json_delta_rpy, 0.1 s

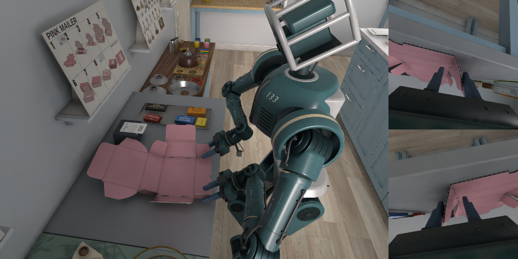R 318 -121 36, 79 -1 -62, 2 100 0, 44. L 311 116 38, 81 -2 -59, 1 100 -2, 44. Base. Camera 338 769 869, 2 -78 -62, -100 -3 0

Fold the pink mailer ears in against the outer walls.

{"right": {"grip": 0.25}, "left": {"position": {"x": 0.3, "y": 0.1, "z": 0.0}, "grip": 0.03}}
